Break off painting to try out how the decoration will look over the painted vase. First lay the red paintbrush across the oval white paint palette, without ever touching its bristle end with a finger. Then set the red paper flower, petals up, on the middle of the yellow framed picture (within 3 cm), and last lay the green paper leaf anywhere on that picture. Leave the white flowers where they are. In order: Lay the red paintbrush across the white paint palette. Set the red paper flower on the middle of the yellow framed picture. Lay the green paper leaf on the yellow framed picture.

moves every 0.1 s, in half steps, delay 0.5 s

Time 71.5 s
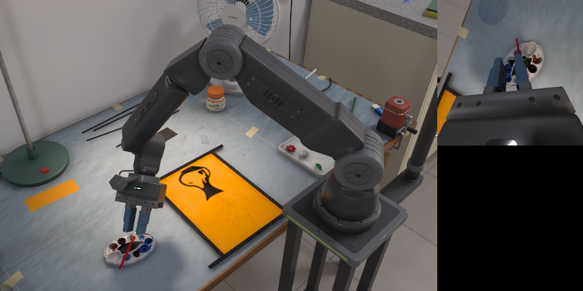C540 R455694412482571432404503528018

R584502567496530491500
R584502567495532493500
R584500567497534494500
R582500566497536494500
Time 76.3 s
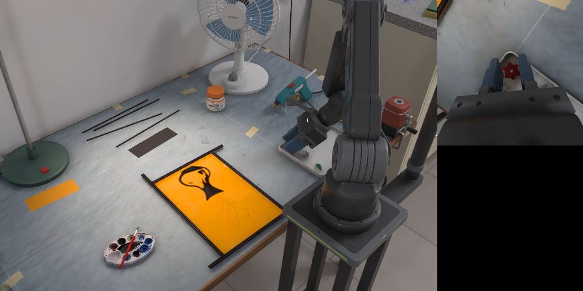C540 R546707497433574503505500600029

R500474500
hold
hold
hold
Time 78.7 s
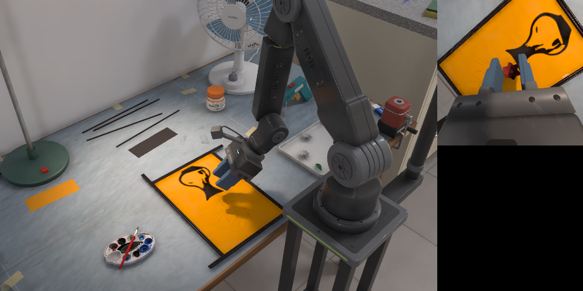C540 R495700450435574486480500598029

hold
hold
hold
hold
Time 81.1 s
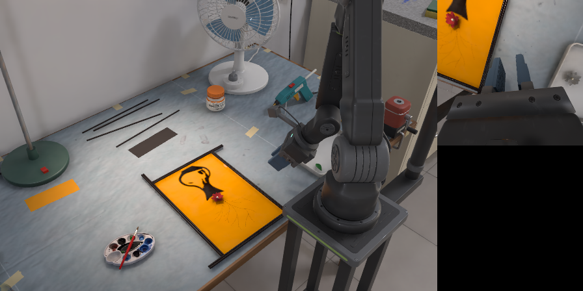C540 R538696469448583521542503591022

R547502522500512496500
R525502512
hold
hold
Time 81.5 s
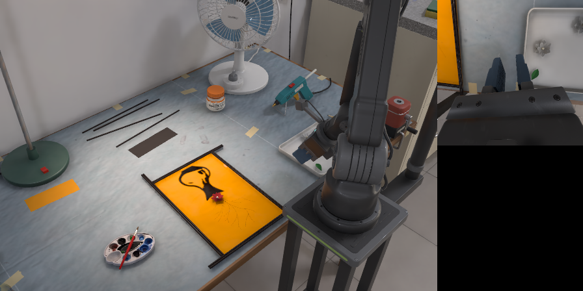C540 R556697477459585532563501578022

hold
R497512501500502500503
R495524502
R494534503500502500500
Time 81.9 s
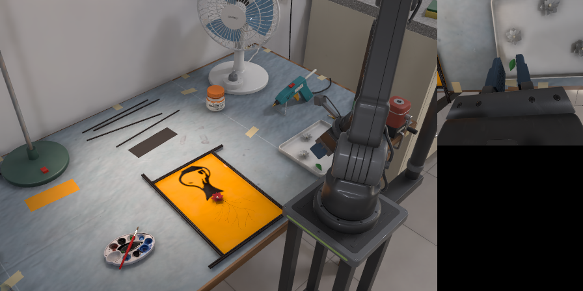C540 R565698481464587534569500573022

R493536505
R495532504
R496526503
R499518502
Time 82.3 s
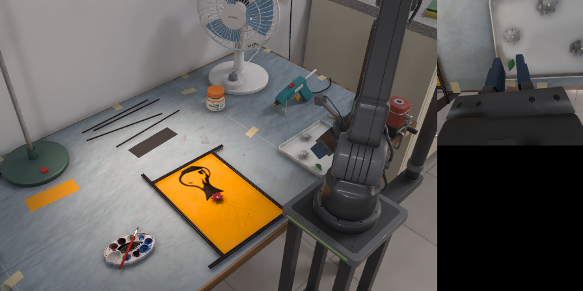C540 R565699481464587535569500572022

R500512500
R500506500
hold
hold
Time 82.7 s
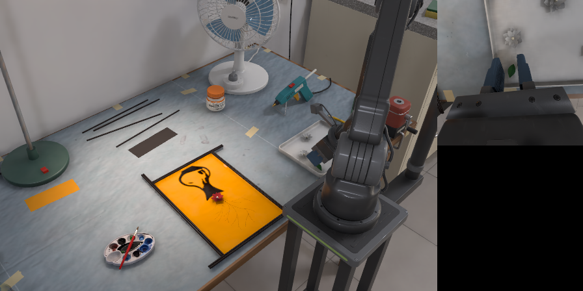C540 R564706482464587535570500572025

R500500500500500500497
R500500500500500500496
hold
hold
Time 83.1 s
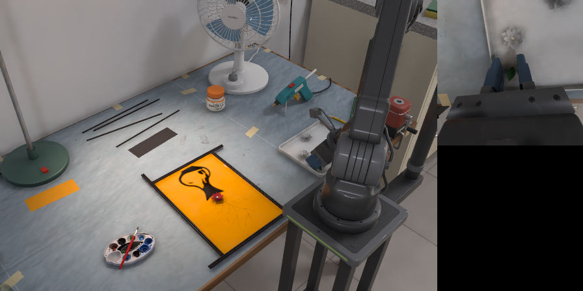C540 R563709482464587535570500572025

hold
R500500500500500500497
hold
R500500500500500500497
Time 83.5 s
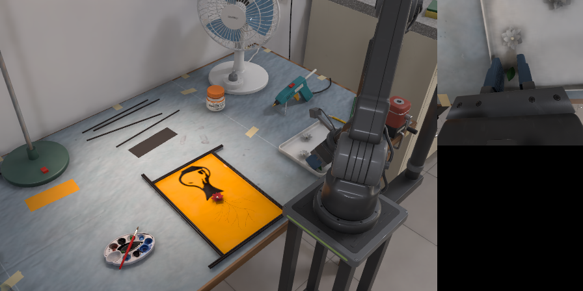C540 R563709482464587535569500572025

hold
R500500500500500500497
hold
hold
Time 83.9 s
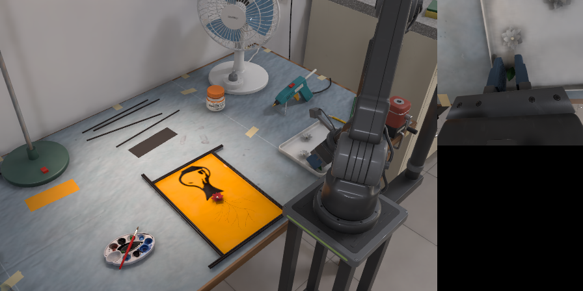C540 R563709482464587535569500572018

hold
R500492500
R500482500
R500472500
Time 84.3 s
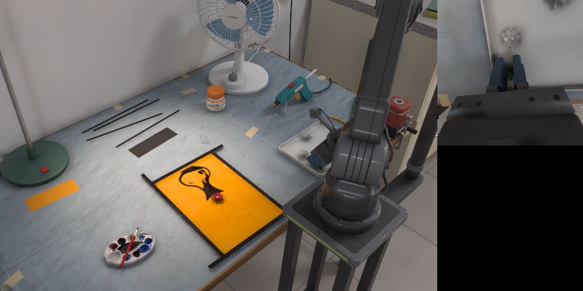C540 R563709482464587535569500572013

R500468500
R500470500
R500476500
hold
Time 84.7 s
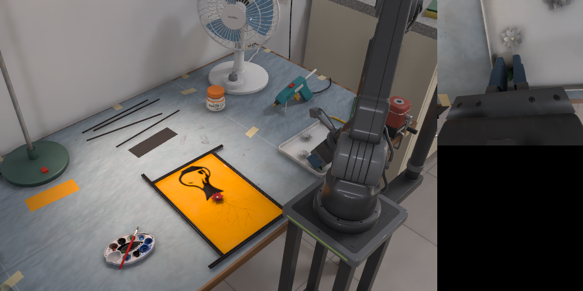C540 R563707482464587535570500572013

R500496500
hold
hold
hold
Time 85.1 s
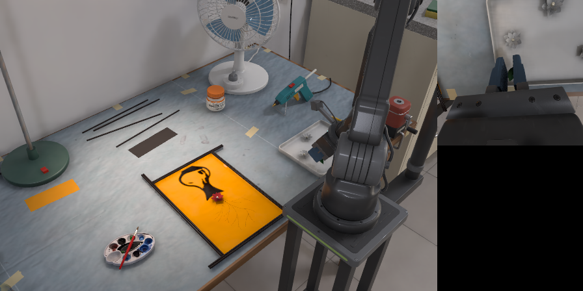C540 R563701482464587535570500572013

R481500497
R461498492500498500500
R437496486500494500500
R417496484500492500500
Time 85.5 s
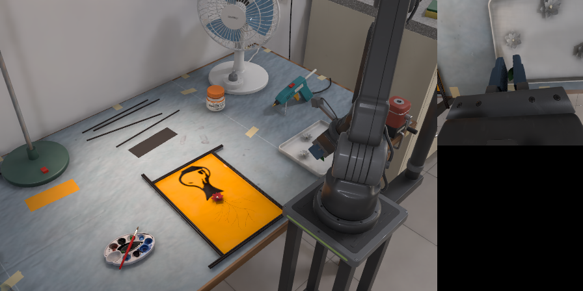C540 R563700482464587535569500572013

R403496481500490500500
R398496478500490500500
R396494477501488503500
R395494479501486503500
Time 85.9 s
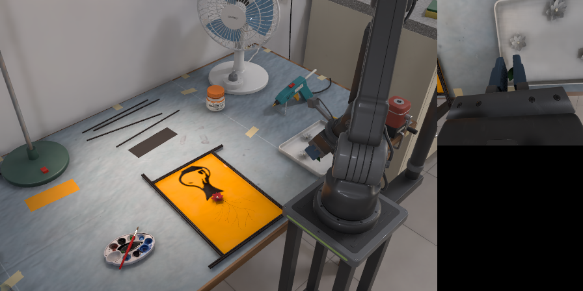C540 R558700481464587535569500573013

R395494479499486502500
R395496479500486500500
R395500479500488500500
R397504480501488503500
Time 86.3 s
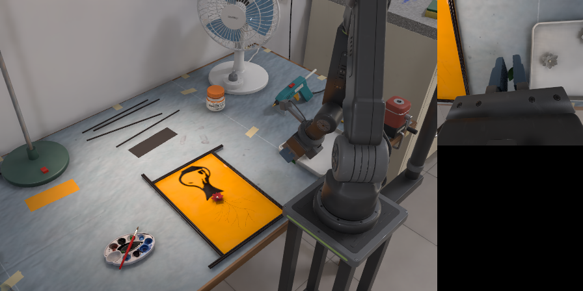C540 R538699477462587532564499577013

R406518480501490503500
R420532483499492502500
R450538491
R477538496500498500500
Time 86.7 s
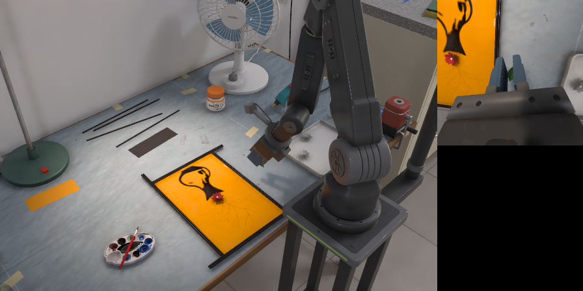C540 R516698472459587528556499583013

R493530501
R497520501502500501513
hold
hold
